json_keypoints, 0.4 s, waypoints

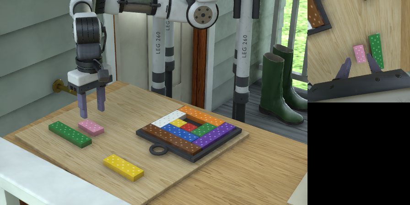R 706 -257 76, 1 -1 -100, 79 -62 1, 47. Camera 1885 86 720, -88 -13 -46, -14 99 -1
{"arm": {"points": [704.6, -255.9, 196.0, 679.0, -235.8, 75.7, 732.1, -277.4, 76.4]}}

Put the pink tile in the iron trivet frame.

{"arm": {"points": [703.4, -261.8, 184.0, 677.9, -242.1, 63.6, 730.9, -283.7, 64.5]}}
